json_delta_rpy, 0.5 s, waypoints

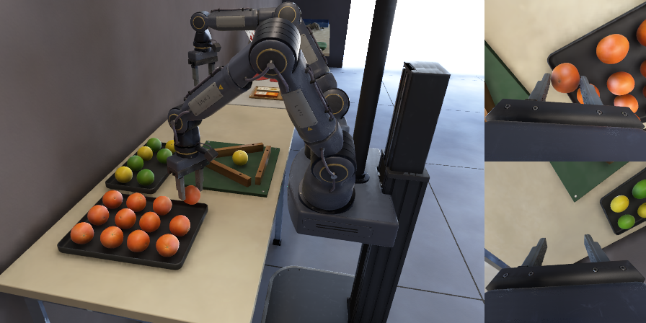R 561 -281 231, 0 0 -100, 50 86 0, 68. L 440 241 68, 0 0 -100, 51 86 0, 53. Base. Camera 116 1043 628, 19 -86 -48, -98 -22 1

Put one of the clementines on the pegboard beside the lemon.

{"right": {"position": {"x": 0.2, "y": -0.7, "z": -0.3}}, "left": {"position": {"x": -40.0, "y": -190.4, "z": 39.1}, "rotation": {"roll": -0.1, "pitch": 0.0, "yaw": -16.6}, "grip": 0.45}, "base": {"forward": -0.1, "left": -0.1, "turn_left": 0.0}}
